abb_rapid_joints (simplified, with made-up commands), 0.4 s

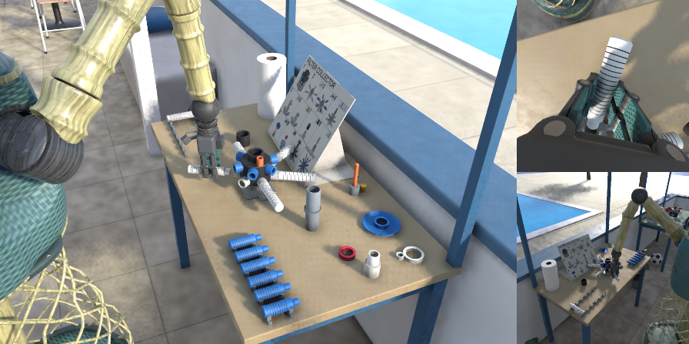R joints 134 4 -1 123 -12 -12 75, 601 -245 861, 0 0 -100, 92 39 0, 27. Torso joints 672. Base. Camera -445 -1096 1775, 69 44 -57, 53 -85 -2
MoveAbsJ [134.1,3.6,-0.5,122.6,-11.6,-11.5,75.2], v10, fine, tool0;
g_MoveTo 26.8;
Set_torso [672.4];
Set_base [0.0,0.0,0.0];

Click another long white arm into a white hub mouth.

MoveAbsJ [134.0,3.8,-0.7,122.3,-11.7,-11.6,75.0], v10, fine, tool0;
g_MoveTo 0.1;
